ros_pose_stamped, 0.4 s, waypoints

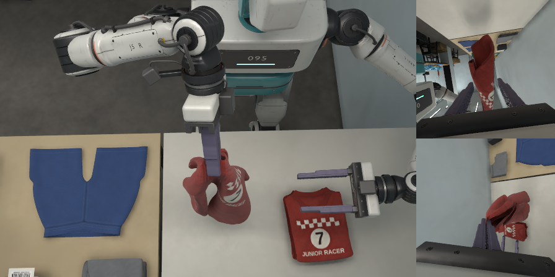R 467 -110 563, 63 10 -77, -78 19 -60, 3. L 476 113 322, 3 -99 -14, 100 3 0, 70. Base. Camera 621 -116 1246, -29 -1 -96, 0 100 -1
right_pose: {position: {x: 0.4670, y: -0.1099, z: 0.5626}, orientation: {x: -0.611, y: 0.717, z: -0.177, w: 0.285}}
right_gripper: {position: 0.0027}
left_pose: {position: {x: 0.4764, y: 0.1131, z: 0.3218}, orientation: {x: 0.526, y: 0.540, z: -0.458, w: 0.471}}
left_gripper: {position: 0.0704}
base: {forward: 0.0000, left: 0.0000, turn_left: 0.000}

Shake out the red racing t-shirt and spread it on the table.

right_pose: {position: {x: 0.4699, y: -0.1093, z: 0.5600}, orientation: {x: -0.517, y: 0.794, z: -0.126, w: 0.294}}
right_gripper: {position: 0.0008}
base: {forward: -0.0001, left: 0.0000, turn_left: 0.000}
